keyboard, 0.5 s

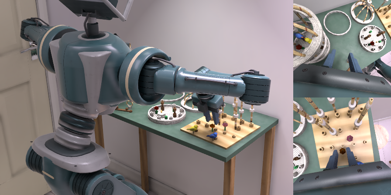R 219 802 1548, 23 94 25, 74 0 -68, 27. L -102 754 1849, 54 84 8, 15 0 -99, 40. Base. Camera 864, -2 41 91, 100 4 0

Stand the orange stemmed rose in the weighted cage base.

R> d1 f9 s1
